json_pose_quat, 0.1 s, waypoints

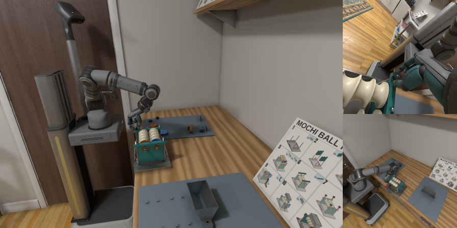R 294 -252 957, 0 0 -100, -94 35 0, 9, tips 9 25 104, 15 55 105, 6 38 53. Base. Camera 379 -1203 1391, 10 93 -37, 99 -13 -5
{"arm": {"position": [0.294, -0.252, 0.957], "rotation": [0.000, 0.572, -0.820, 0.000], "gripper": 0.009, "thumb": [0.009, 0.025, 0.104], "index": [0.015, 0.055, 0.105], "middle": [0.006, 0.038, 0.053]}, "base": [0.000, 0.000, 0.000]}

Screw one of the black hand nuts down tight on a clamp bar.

{"arm": {"position": [0.294, -0.251, 0.957], "rotation": [-0.002, 0.571, -0.821, 0.000], "gripper": 0.011, "thumb": [0.008, 0.024, 0.104], "index": [0.014, 0.056, 0.105]}}
